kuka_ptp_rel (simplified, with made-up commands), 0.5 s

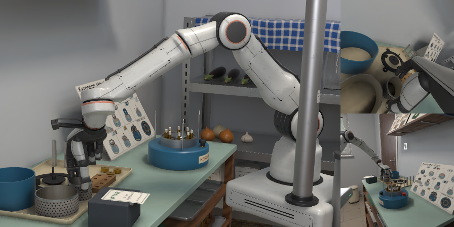R joints -61 35 88 -64 73 87, 485 493 64, 1 -1 -100, 92 -39 1, 89, tips 22 11 177, 33 121 178, 9 122 178, -14 57 94, -30 55 85. Torso joints 457. Base. Camera -789 1433 607, 68 -70 -21, -72 -70 2

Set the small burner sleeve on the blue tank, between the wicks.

PTP_REL {A1 -0.01, A2 0.03, A3 0.43, A4 -0.02, A5 -0.86, A6 1.04}
GRIP(76.9)
SET_thumb({thumb_x 0.0, thumb_y 8.4, thumb_z 0.0})
SET_index({index_x 0.0, index_y -8.2, index_z 0.0})
SET_middle({middle_x 0.0, middle_y -7.9, middle_z 0.0})
